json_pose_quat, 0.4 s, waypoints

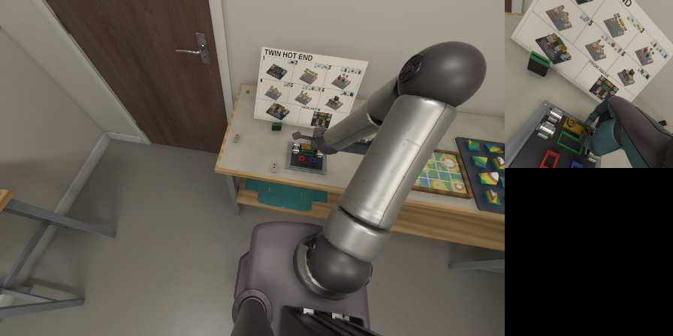R 542 -24 41, 5 -1 -100, 99 -11 5, 7, tips 16 32 124, 15 63 126, 6 44 74, -10 40 65, -21 40 59. Base. Camera 6 162 791, 46 7 -88, 14 -99 0
{"arm": {"position": [0.542, -0.024, 0.041], "rotation": [0.021, 0.746, 0.665, 0.016], "gripper": 0.007, "thumb": [0.016, 0.032, 0.124], "index": [0.015, 0.063, 0.126], "middle": [0.006, 0.044, 0.074], "ring": [-0.010, 0.040, 0.065], "little": [-0.021, 0.040, 0.059]}, "base": [0.000, 0.000, 0.000]}

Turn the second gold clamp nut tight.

{"arm": {"gripper": 0.004, "thumb": [0.001, 0.035, 0.124], "index": [0.028, 0.060, 0.126]}}
